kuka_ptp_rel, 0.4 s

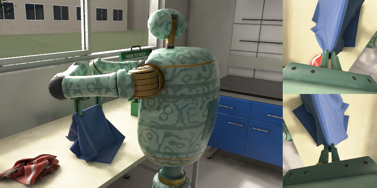R joints 81 24 -78 92 119 -120 18, 476 -92 221, -1 0 -100, 100 -1 -1, 10. L joints 86 22 -85 90 119 -113 15, 480 74 222, 1 1 -100, -100 1 -1, 10. Torso joints 403. Base. Camera -371 1091 684, 43 -86 -27, -89 -45 3

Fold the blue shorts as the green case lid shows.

R: PTP_REL {A1 0.79, A2 -0.23, A3 -2.26, A4 -1.85, A5 0.01, A6 2.65, A7 -2.47}
R: GRIP(5.1)
L: PTP_REL {A1 0.22, A2 -0.51, A3 -1.44, A4 -1.97, A5 0.30, A6 1.63, A7 -2.05}
L: GRIP(5.3)
SET_torso({t1 34.9})
